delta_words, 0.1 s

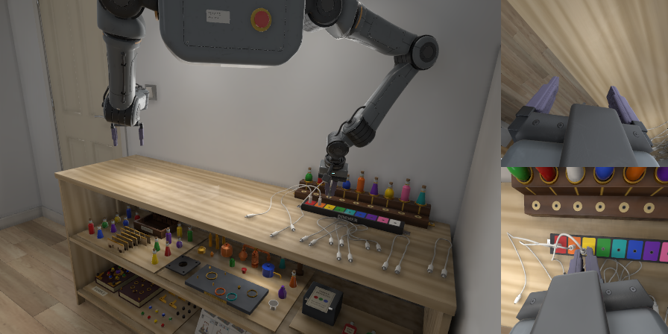R 305 381 1039, 8 91 40, 95 4 -30, 10. L -511 273 1264, 0 100 0, 98 0 21, 94. Base. Camera 479, 1 28 96, 100 -3 0

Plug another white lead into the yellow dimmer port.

R right 3 down 23 tipaway 8 ccw 2 tipright 4 close 10 L right 0 B500500500
